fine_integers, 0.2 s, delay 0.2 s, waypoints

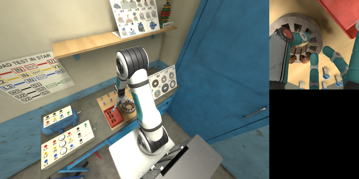R 478 -31 109, 0 1 -100, 99 -16 0, 35, tips 0 -25 146, 111 -36 131, 15 21 147, -15 21 146, -112 -36 129. Base. Camera 8 143 885, 55 -37 -75, -56 -83 0
47811,-3093,10867,-23914,-20276,-76,3533,0,-2548,14644,11067,-3588,13126,1475,2111,14652,-1476,2111,14632,-11245,-3634,12933,0,0,0

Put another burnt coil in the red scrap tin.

51040,-10092,10070,-24798,-19364,-2,3458,0,-2531,14639,11367,-3688,12826,1546,2141,14641,-1487,2110,14640,-11261,-3630,12918,-9,-10,-7
